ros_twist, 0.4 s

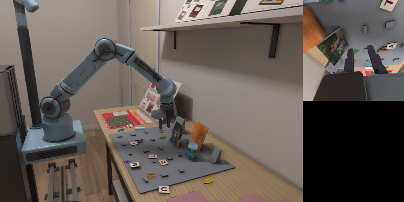R 568 -276 127, 6 0 -100, -100 0 -6, 32. Base. Camera 114 -1167 541, 37 89 -28, 93 -38 0

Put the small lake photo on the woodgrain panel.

twist: {linear: {x: 0.070, y: -0.232, z: -0.004}, angular: {x: -0.01, y: -0.34, z: 0.00}}
gripper: {position: 0.032}
cmd_vel: {linear: {x: 0.000, y: 0.000}, angular: {z: 0.000}}
